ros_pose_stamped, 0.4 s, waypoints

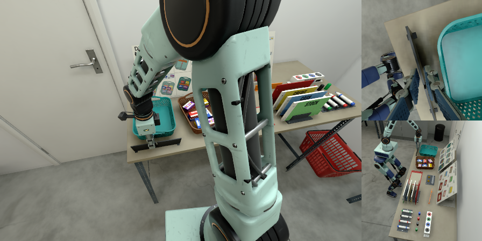R 380 224 41, 0 0 -100, 99 11 0, 14. Base. Camera -2 128 614, 66 -6 -75, -9 -100 0
pose: {position: {x: 0.3799, y: 0.2238, z: 0.0412}, orientation: {x: 0.667, y: 0.745, z: 0.001, w: 0.000}}
gripper: {position: 0.0138}
base: {forward: 0.0000, left: 0.0000, turn_left: 0.000}

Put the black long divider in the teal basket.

pose: {position: {x: 0.3800, y: 0.2237, z: 0.0417}, orientation: {x: 0.667, y: 0.745, z: 0.001, w: 0.000}}
gripper: {position: 0.0007}
